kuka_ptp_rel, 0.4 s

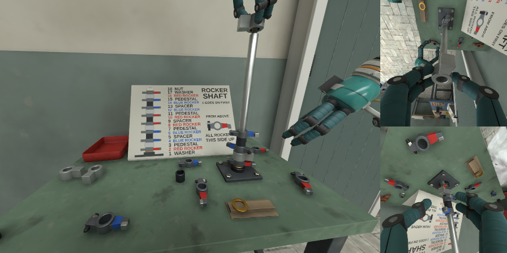R joints -38 112 45 118 122 -31 -121, 453 -289 145, 33 51 -79, -76 64 10, 43, tips 0 -31 146, 12 29 146, -12 29 146. L joints 155 22 -107 52 -26 72 53, 517 -192 404, -2 -44 -90, 100 0 -2, 27, tips 0 21 145, 12 -24 146, -12 -22 146. Torso joints 382. Base. Head -6 17. Camera 188 -10 252, 95 -10 -29, -10 -99 0

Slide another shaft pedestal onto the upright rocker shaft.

R: PTP_REL {A1 -0.02, A2 0.00, A3 -0.01, A4 -0.04, A5 0.08, A6 0.00, A7 -0.09}
R: GRIP(43.2)
L: PTP_REL {A1 -1.36, A2 0.81, A3 -0.59, A4 4.35, A5 -1.11, A6 -4.06, A7 0.53}
L: GRIP(12.4)
